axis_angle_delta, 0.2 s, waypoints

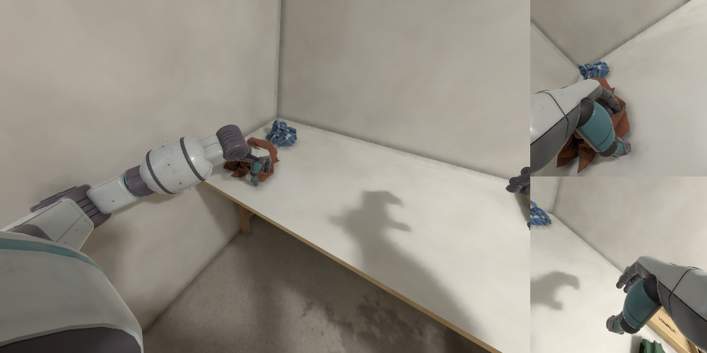R 765 -265 218, 26 7 -96, 93 25 27, 68, tips 21 14 153, 30 103 155, 6 103 155. L 699 401 26, 7 0 -100, -99 -14 -7, 68, tips 22 -14 154, 30 -102 155, 6 -102 154. Base. Head 35 40. Camera 229 49 513, 63 44 -64, 57 -82 0

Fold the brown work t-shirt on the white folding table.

right position: -0.1 0.1 0.0; rotation: 0.19 -0.98 -0.09 0.5; gripper: 6.8; thumb: 0.0 0.0 0.0; index: 0.0 0.0 0.0; middle: 0.0 0.0 0.0
left position: 0.0 0.0 -0.6; gripper: 6.8; thumb: 0.0 0.0 0.0; index: 0.0 0.0 0.0; middle: 0.0 0.0 0.0
base: 0.0 0.0 0.0
